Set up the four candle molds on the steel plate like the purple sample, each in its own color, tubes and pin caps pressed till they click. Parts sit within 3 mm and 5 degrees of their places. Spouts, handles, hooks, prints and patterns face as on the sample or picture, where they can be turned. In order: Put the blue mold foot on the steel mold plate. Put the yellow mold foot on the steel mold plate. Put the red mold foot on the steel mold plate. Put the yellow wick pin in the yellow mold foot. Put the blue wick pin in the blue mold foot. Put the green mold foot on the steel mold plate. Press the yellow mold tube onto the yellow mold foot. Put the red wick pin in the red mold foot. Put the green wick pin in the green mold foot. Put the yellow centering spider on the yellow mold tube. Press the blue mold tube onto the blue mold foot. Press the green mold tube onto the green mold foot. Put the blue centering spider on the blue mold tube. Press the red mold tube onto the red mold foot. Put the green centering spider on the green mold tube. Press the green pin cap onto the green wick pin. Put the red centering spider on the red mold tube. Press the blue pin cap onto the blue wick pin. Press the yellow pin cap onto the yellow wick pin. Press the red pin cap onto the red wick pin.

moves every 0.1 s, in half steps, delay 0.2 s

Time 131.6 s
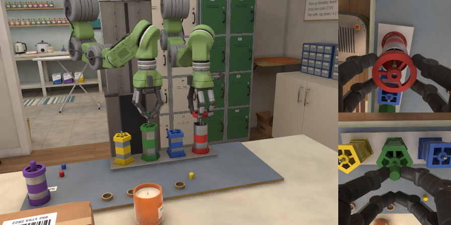C517 R478572477499600500597501525009t518488646i518513646m482506645r482494645e429530534 L522578493499600500532500405040t519528646i518472646m482471646r482528646e506535565

L497498500
R499500502
hold
L499500502
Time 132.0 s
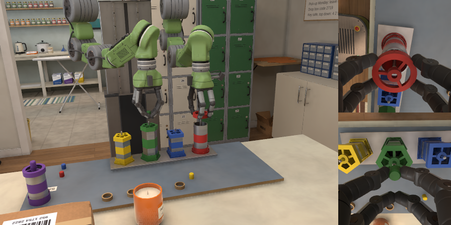C517 R477572477500600500597500525009t518488646i518513646m482506645r482494645e429530534 L522578493500600500532500405040t519528646i518472646m482471646r482528646e506535565

R499498502 L496500502
hold
hold
hold
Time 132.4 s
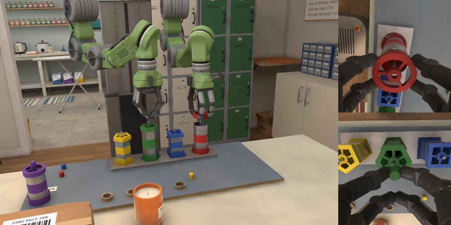C517 R478572477500600500597500525009t518488646i518513646m482506645r482494645e429530534 L522578492500600500532500405040t519528646i518472646m482471646r482528646e506535565

R496506502 L496502502500502500500
R496514502 L494506500500504500500
R496520502 L496512499
R497520500 L499516502
R497520503 L499516502
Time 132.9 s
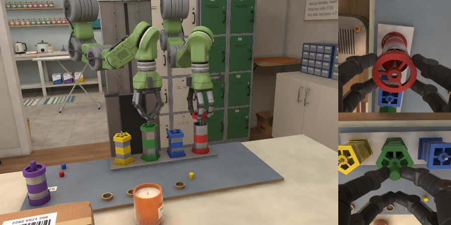C517 R477573477499600500597501525009t518488646i518513646m482506645r482494645e429531534 L521578492500600500531500405040t519528646i518472646m482471646r482528646e506536565

R499516502 L499514502
R499514502 L497512503
R499510502 L500514503
R497506503 L499516502
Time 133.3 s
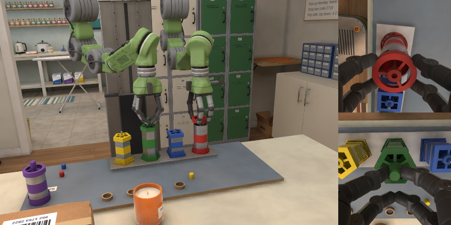C517 R477578477499600500597501525009t518488646i518513646m482506645r482494645e429534534 L521582492500600500531500405040t519528646i518472646m482471646r482528646e506538566

L499514502
L497512503
L499510502
hold
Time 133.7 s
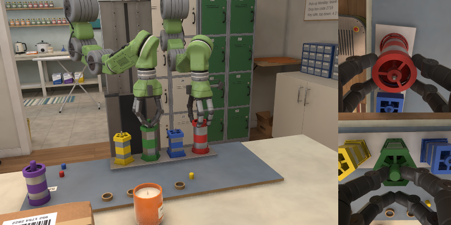C517 R477580477500600500597500525009t518488646i518513646m482506645r482494645e428535535 L521585492500600500531500405040t519528646i518472646m482471646r482528646e506540566

hold
Rt500508497i500490496m500491496r500509496
R500498500t500503499i500496499m500497499r500503499
Rt500499500i500501500m500501500r500499500
R499498502t500499500i500501500m500501500r500499500
